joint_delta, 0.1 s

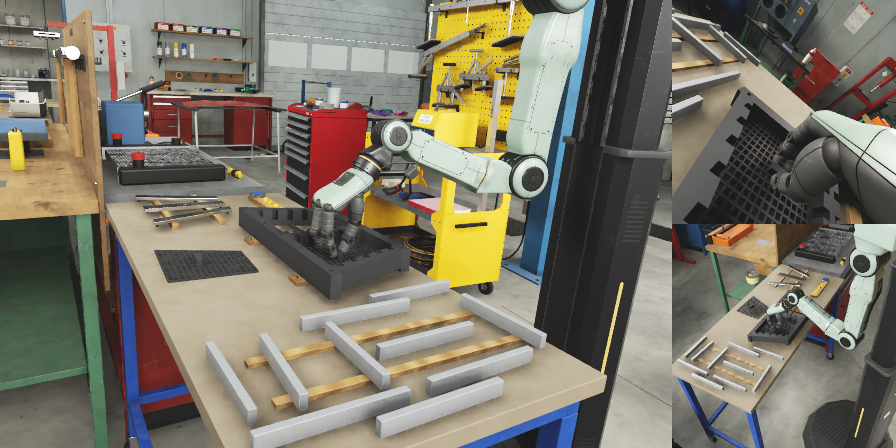R joints -10 -3 113 9 -73 -15, 538 132 50, 4 -1 -100, 90 43 3, 9, tips 20 40 149, 31 69 150, 10 68 150, -13 52 67. Torso joints 746. Base. Camera 667 1161 398, -12 -95 -28, -99 11 5

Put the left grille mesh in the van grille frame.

R501501500500500499499t500500499i500500499m500501500r500500500
